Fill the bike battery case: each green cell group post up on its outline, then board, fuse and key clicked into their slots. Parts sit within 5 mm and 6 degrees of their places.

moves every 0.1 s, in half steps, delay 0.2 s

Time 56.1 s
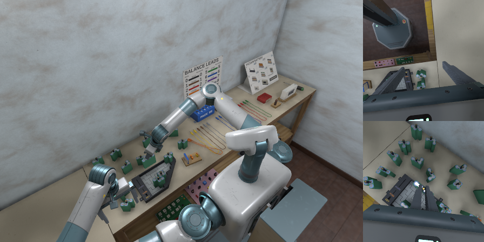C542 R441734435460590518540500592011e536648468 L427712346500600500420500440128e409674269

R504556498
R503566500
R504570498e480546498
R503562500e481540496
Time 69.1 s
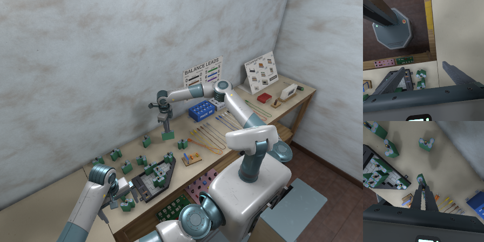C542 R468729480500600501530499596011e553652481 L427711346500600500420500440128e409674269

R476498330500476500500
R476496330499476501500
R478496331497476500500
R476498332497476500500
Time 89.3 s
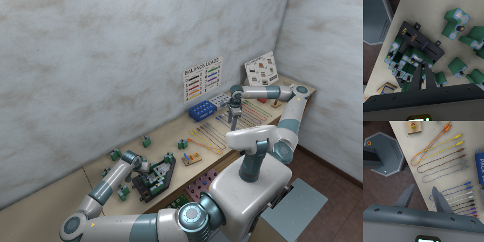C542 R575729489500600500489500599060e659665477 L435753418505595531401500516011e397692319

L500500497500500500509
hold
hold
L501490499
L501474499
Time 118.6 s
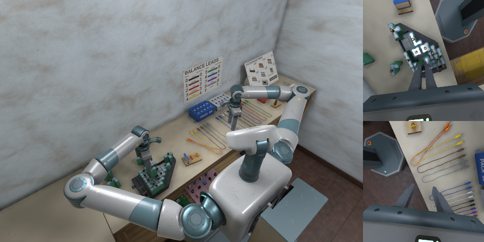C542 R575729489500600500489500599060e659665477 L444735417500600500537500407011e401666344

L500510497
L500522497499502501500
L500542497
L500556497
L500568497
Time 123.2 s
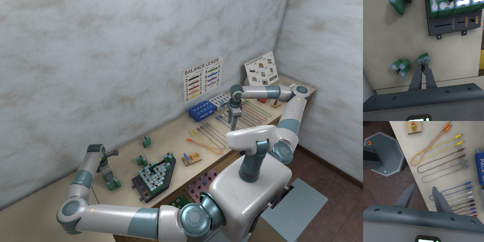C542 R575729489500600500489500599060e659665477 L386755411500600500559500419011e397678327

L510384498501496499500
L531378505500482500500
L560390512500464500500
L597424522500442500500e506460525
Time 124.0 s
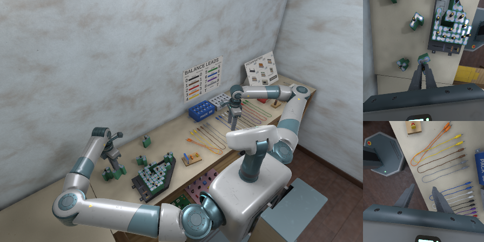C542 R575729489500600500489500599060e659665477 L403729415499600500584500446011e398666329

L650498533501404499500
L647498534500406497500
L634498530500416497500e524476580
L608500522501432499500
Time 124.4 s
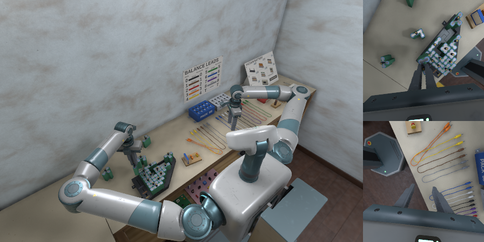C542 R575729489500600500489500599060e659665477 L424729420499600500600501491011e400662338

L570508513501456499500
L537518504501476499500
L513528501
L501530499500496500500
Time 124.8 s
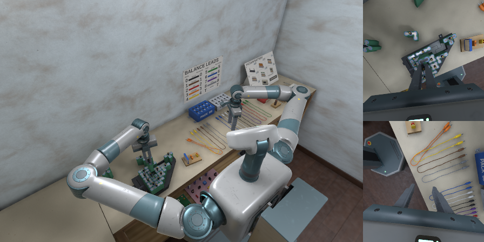C542 R575729489500600500489500599060e659665477 L445730425500600500594500534011e404659349

L500520497
hold
hold
L500498497
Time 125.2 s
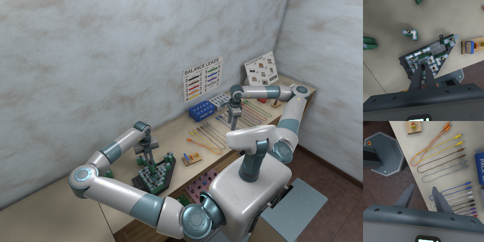C542 R575729489500600500489500599060e659665477 L446734425500600500593500537011e404661351

hold
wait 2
L500510497
L500524497
L500544497
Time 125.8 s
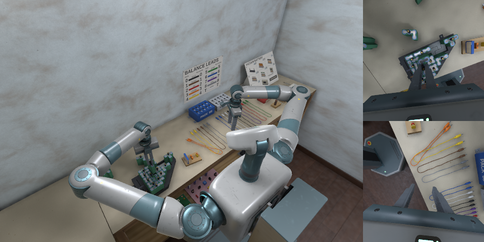C542 R575729489500600500489500599060e659665477 L446735425500600500593500536011e404662351

L500556497
L500568497
L500572497500500500500
L500562497e502530513
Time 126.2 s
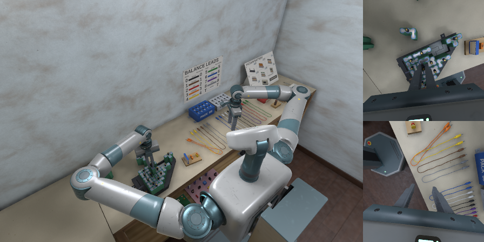C542 R575729489500600500489500599060e659665477 L446743425500600500593500537011e403665352

L500550497
L500528497
L500512497
hold
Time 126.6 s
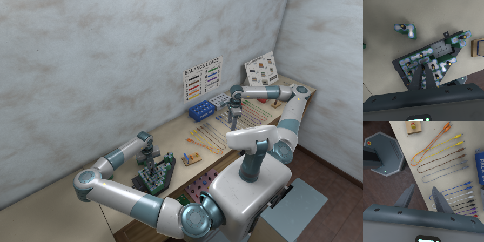C542 R575729489500600500489500599060e659665477 L445753425500600500593500537011e403671353

hold
hold
L500500497500500500510
L500500497500500500509
L500496497
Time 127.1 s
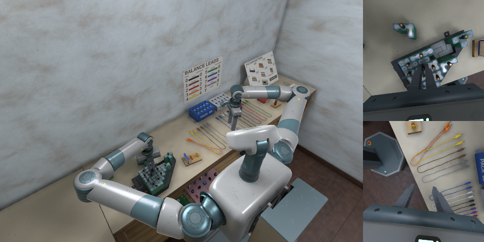C542 R575729489500600500489500599060e659665477 L445754425500600500593500537011e403672353

L501478499
L501460499
L496448499
L483448498500502500510
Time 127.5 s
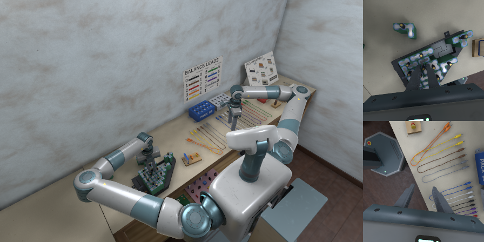C542 R575729489500600500489500599060e659665477 L445753425500600499593500537020e403671353

L446462502
L405478502500504500500
L366492503500506500500
L340498504500508500500
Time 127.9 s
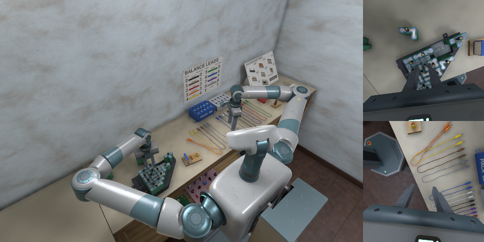C542 R575729489500600500489500599060e659665477 L444746425500600500593500536030e403667351

L327500503501508501500e491510469
L323500504501508501500e494510478
L322498506501510501500e498506493
L322498506501510501500
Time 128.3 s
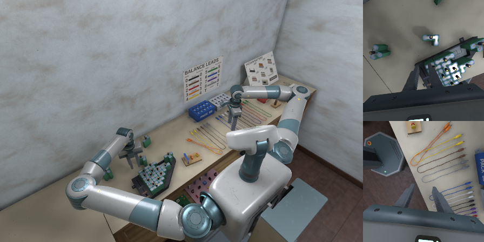C542 R575729489500600500489500599060e659665477 L418745427501600499595500532030e400669344

L329502504501508501500
L346508504500508503500
L385518502
L428524501502504504500
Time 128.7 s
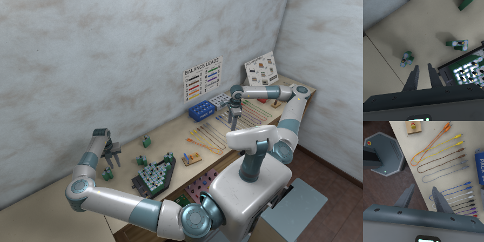C542 R575729489500600500489500599060e659665477 L388745428501600500596499527030e400671344

L466518501
hold
hold
hold
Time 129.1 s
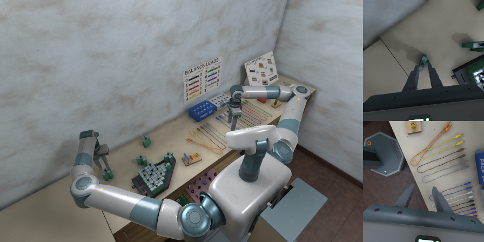C542 R575729489500600500489500599060e659665477 L373748428501600500597499525030e401674348

hold
L500520497
L500538497
L500542497
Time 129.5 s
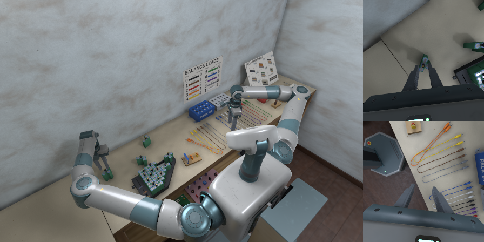C542 R575729489500600500489500599060e659665477 L372748429500600500597500524030e401674348

L499530499500500500470
L501516499
hold
hold
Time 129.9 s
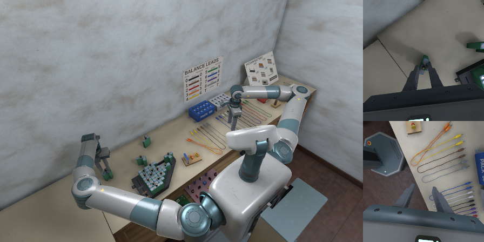C542 R575729489500600500489500599060e659665477 L372755429500600500597500524028e401677349

L501498499
L501480496
L503456497
L503418497
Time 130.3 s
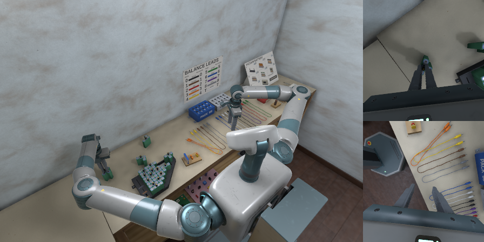C542 R575729489500600500489500599060e659665477 L372755429499600500597500524011e401677349

L507390498
L525380499500506500500
L551388504500512500500
L589420510500520500500
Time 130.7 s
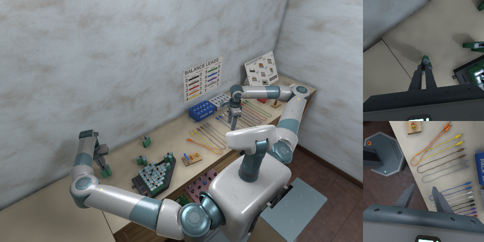C542 R575729489500600500489500599060e659665477 L372745429500600500597500524011e401672348

L624452514500528500500e504466498
L649478516499534499500
L660490516499536499500
L665496517500536497500
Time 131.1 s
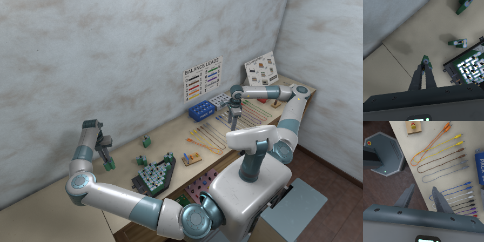C542 R575729489500600500489500599060e659665477 L385730430499600500599501515011e402665346

L666498519500538497500
L668498517500538497500
L668498517500538497500
L668498517500538497500e526488566
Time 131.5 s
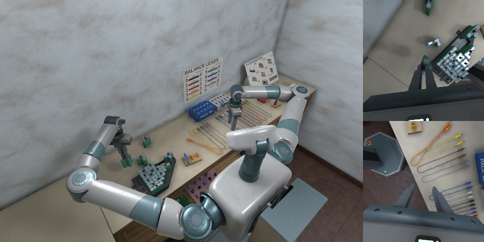C542 R575729489500600500489500599060e659665477 L412729433499600500600501493011e403662348

L660500516499536499500e531486573
L639498515500532500500
L612500512501526499500
L571508506501516499500
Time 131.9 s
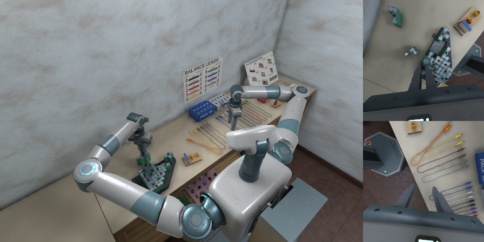C542 R575729489500600500489500599060e659665477 L440729437500600500596500471011e407660358

L538518500
L516528498
L504530498
L501522499
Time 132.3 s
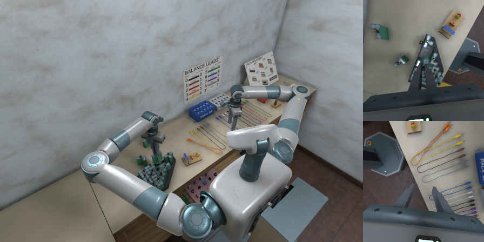C542 R575729489500600500489500599060e659665477 L454730438499600500592501461011e410660366

L500510497
hold
hold
hold
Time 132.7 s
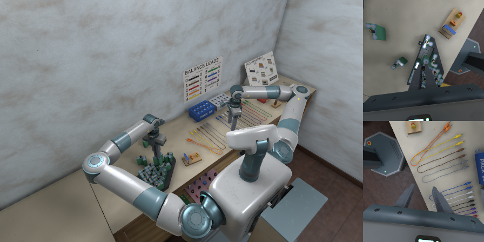C542 R575729489500600500489500599060e659665477 L455734439500600500592500460011e410662366

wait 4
L500508497500502500500
L500522497
L500542497
L499556499
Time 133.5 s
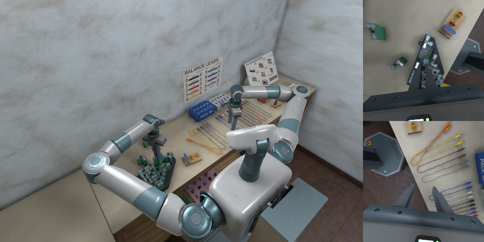C542 R575729489500600500489500599060e659665477 L455735439500600500592500460011e410663366

L500568497
L500570497e500536508
L500562497
L500550497
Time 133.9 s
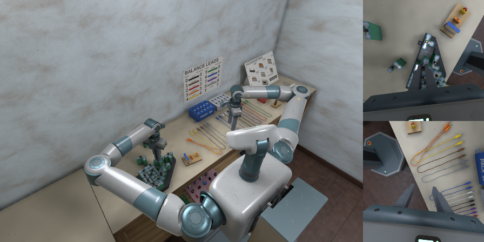C542 R575729489500600500489500599060e659665477 L455744439500600500591500460011e409668367

L500528497
L500512497
hold
hold
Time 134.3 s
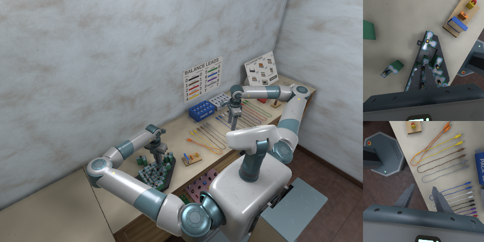C542 R575729489500600500489500599060e659665477 L455753439500600500591500460011e409673368

hold
hold
L500500497500500500510
L500500497500500500509
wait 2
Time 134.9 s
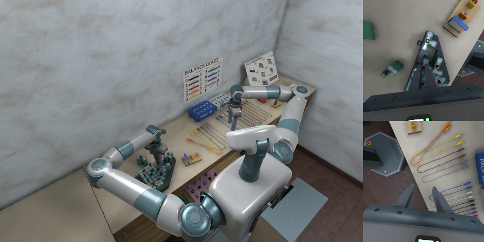C542 R575729489500600500489500599060e659665477 L455754439500600500591500460011e409673368

L500490497
L501472499
L500456500
L497446500
L480452506500498500510
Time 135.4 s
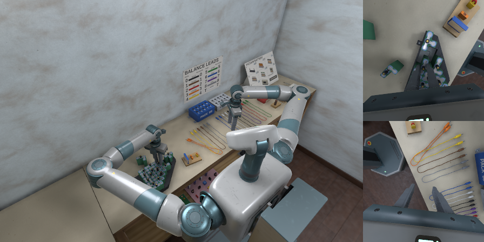C542 R575729489500600500489500599060e659665477 L455753439500600500591500460020e409672368

L455468516500496500500
L420486529500492500500
L390496545500488500500
L376502551500488500500
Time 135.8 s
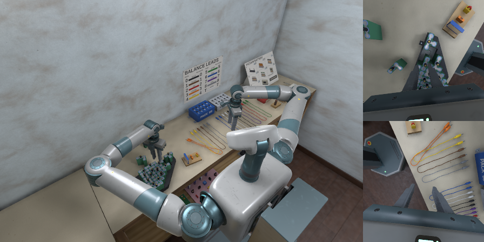C542 R575729489500600500489500599060e659665477 L452745440500600500592500460030e409668367

L376508551500488500500
L399514540501490501500
L432520526
L462520514501496501500
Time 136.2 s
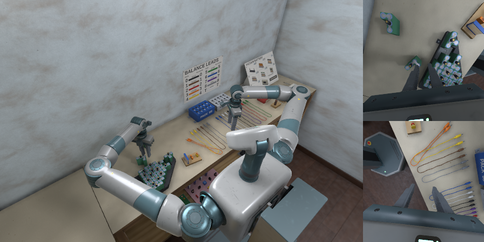C542 R575729489500600500489500599060e659665477 L433745448501600499594499467030e409670367

hold
hold
hold
hold
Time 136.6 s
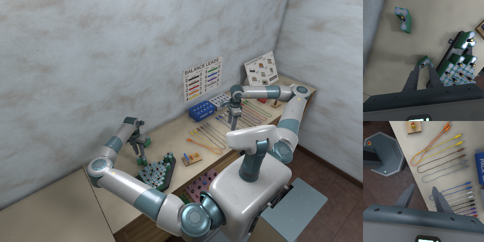C542 R575729489500600500489500599060e659665477 L424748452501600500595499470030e410673369

L500520497e501506501
L497538497
L497542497
L499530499501500501470
hold
